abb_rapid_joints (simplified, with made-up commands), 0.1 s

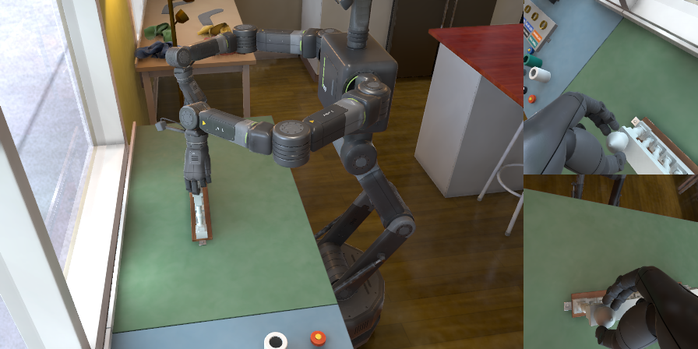R joints 87 31 -85 67 100 -96 -105, 532 -214 1031, 29 -23 -93, -73 57 -37, 28, tips 15 25 125, 24 69 125, 6 68 126, -10 40 66, -21 39 59. L joints 90 37 -91 81 78 -96 121, 536 229 1029, -9 -37 -92, -20 -90 38, 30, tips 15 -24 124, 23 -69 126, 7 -69 125, -10 -40 66, -22 -39 60. Torso joints 378. Base. Camera 513 1375 1893, -12 -80 -59, -99 15 0
T_ROB_R: MoveAbsJ [86.7,31.5,-84.9,67.4,100.4,-96.0,-105.1], v10, fine, tool0;
T_ROB_R: g_MoveTo 28.5;
T_ROB_R: Set_thumb [14.8,24.9,124.5];
T_ROB_R: Set_index [23.7,68.7,125.2];
T_ROB_R: Set_middle [6.5,68.0,125.6];
T_ROB_R: Set_ring [-9.6,39.9,66.0];
T_ROB_R: Set_little [-21.2,38.6,59.2];
T_ROB_L: MoveAbsJ [90.1,37.3,-91.3,81.3,77.7,-96.4,121.1], v10, fine, tool0;
T_ROB_L: g_MoveTo 29.5;
T_ROB_L: Set_thumb [14.9,-24.4,124.4];
T_ROB_L: Set_index [23.5,-68.8,125.7];
T_ROB_L: Set_middle [6.7,-69.1,125.3];
T_ROB_L: Set_ring [-9.7,-40.3,65.8];
T_ROB_L: Set_little [-21.6,-39.3,59.8];
Set_torso [377.6];
Set_base [0.0,0.0,0.0];

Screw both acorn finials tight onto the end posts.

T_ROB_R: MoveAbsJ [86.9,30.7,-85.1,67.8,98.7,-100.4,-123.1], v40, fine, tool0;
T_ROB_R: g_MoveTo 20.2;
T_ROB_R: Set_thumb [15.8,32.9,122.5];
T_ROB_R: Set_index [23.7,65.7,124.2];
T_ROB_R: Set_middle [6.5,64.0,123.6];
T_ROB_R: Set_ring [-9.6,39.9,63.0];
T_ROB_R: Set_little [-21.2,39.5,57.2];
T_ROB_L: MoveAbsJ [89.1,35.4,-89.6,78.8,79.9,-101.5,139.4], v100, fine, tool0;
T_ROB_L: g_MoveTo 20.9;
T_ROB_L: Set_thumb [15.9,-32.4,123.4];
T_ROB_L: Set_index [23.5,-64.8,124.7];
T_ROB_L: Set_middle [5.7,-66.1,124.3];
T_ROB_L: Set_ring [-9.7,-40.3,62.7];
T_ROB_L: Set_little [-20.6,-39.3,56.9];
Set_base [0.0,-0.1,0.0];
